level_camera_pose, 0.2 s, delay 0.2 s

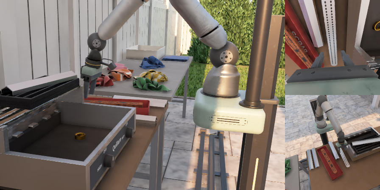R -221 327 1234, -17 98 4, -25 0 -97, 58. Camera 441, 1 26 97, 100 -3 0
R445582559483598504475500403058

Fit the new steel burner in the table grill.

R446586558483598504476500403058
